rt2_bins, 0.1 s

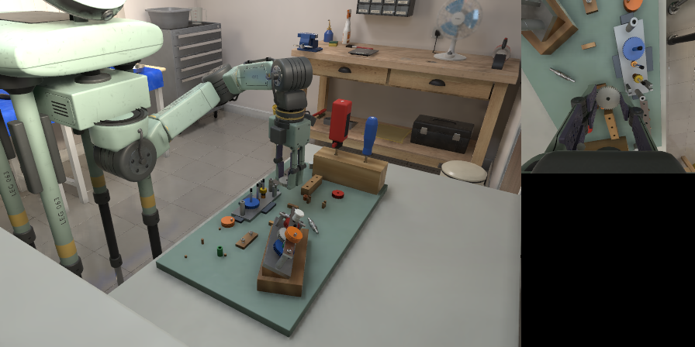R 574 186 954, 1 0 -100, -97 23 -1, 37. Base. Camera 941 -519 1384, -47 75 -47, 84 54 1

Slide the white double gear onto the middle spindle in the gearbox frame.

0 117 122 130 128 128 128 200 128 128 128
